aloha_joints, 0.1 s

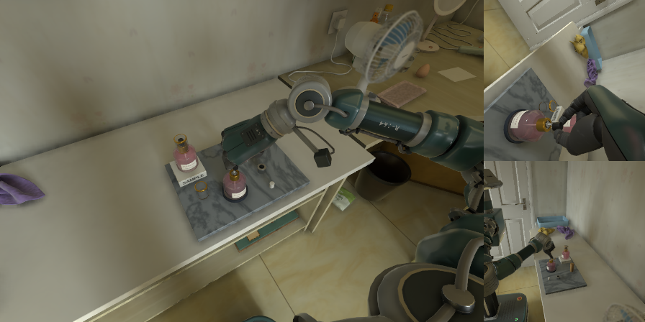R joints 58 74 -56 126 -76 55 117, 435 -144 132, 41 10 -91, -15 99 4, 2, tips 15 34 124, 16 58 125, 7 45 63, -10 43 56, -22 41 51. Torso joints 585. Camera 123 -33 542, 59 -24 -77, -38 -92 0
[1.007, 1.297, -0.985, 2.194, -1.331, 0.954, 2.035, 0.02, 0.015, 0.034, 0.124, 0.016, 0.058, 0.125, 0.007, 0.045, 0.063, -0.010, 0.043, 0.056, -0.022, 0.041, 0.051, 0.585]

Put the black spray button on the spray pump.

[1.006, 1.290, -0.987, 2.199, -1.338, 0.953, 2.042, 0.00, 0.016, 0.043, 0.121, 0.017, 0.049, 0.122, 0.007, 0.045, 0.063, -0.011, 0.043, 0.055, -0.021, 0.041, 0.051, 0.585]
